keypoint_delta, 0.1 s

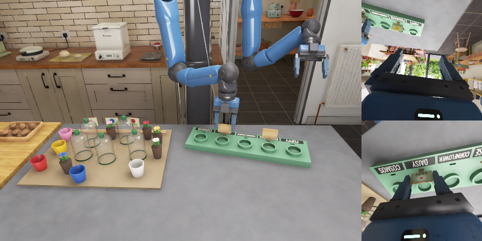R 161 527 858, -3 100 -9, 95 0 -30, 55. L 513 346 947, -18 67 -72, 97 0 -24, 94. Base. Camera 1487, -2 50 87, 100 4 0

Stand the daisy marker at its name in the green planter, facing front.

R500500500489501503512500496 L500500500 B500500500
